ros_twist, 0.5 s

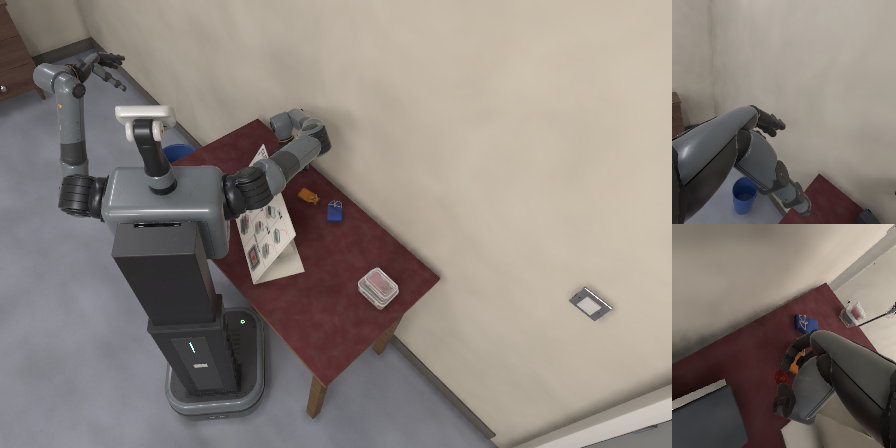R 534 -369 77, 3 17 -98, -63 -76 -15, 7, tips 17 29 108, 25 61 109, 6 44 67, -13 41 59. L 572 199 507, 25 -75 -62, -97 -19 -16, 96, tips 17 13 122, 29 -106 123, 6 -107 125, -18 -107 121. Base. Camera -715 -270 1476, 56 -14 -81, -10 -99 10

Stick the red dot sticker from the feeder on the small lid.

right_twist: {linear: {x: -0.213, y: -0.008, z: 0.006}, angular: {x: 0.25, y: 0.10, z: -0.75}}
right_gripper: {position: 0.005}
right_thumb: {thumb_x: 0.000, thumb_y: 0.000, thumb_z: 0.000}
right_index: {index_x: 0.000, index_y: 0.000, index_z: 0.000}
right_middle: {middle_x: 0.000, middle_y: 0.000, middle_z: 0.000}
right_ring: {ring_x: 0.000, ring_y: 0.000, ring_z: 0.000}
left_twist: {linear: {x: 0.000, y: 0.000, z: 0.000}, angular: {x: 0.00, y: 0.00, z: 0.00}}
left_gripper: {position: 0.096}
left_thumb: {thumb_x: 0.000, thumb_y: 0.000, thumb_z: 0.000}
left_index: {index_x: 0.000, index_y: 0.000, index_z: 0.000}
left_middle: {middle_x: 0.000, middle_y: 0.000, middle_z: 0.000}
left_ring: {ring_x: 0.000, ring_y: 0.000, ring_z: 0.000}
cmd_vel: {linear: {x: 0.000, y: 0.000}, angular: {z: 0.000}}
